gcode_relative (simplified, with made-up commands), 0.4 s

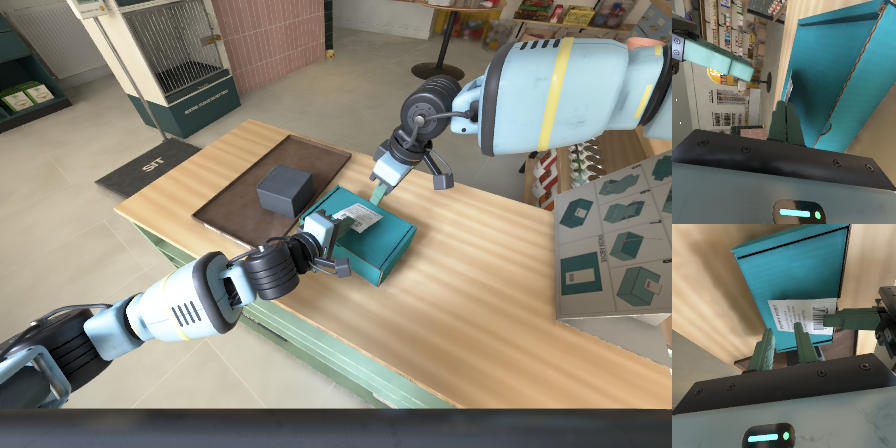R 590 -96 165, 15 20 -97, -79 62 0, 28. L 547 -25 117, 73 -60 -32, -24 20 -95, 0. Base. Head 0 50. Camera 197 0 539, 64 0 -77, 0 -100 0

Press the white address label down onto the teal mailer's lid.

T1 G91 G1 X17.3 Y21.2 Z-41.9
T2 G91 G1 X-3.8 Y2.5 Z-18.8 A6.1 B7.2 C0.5 S0.3
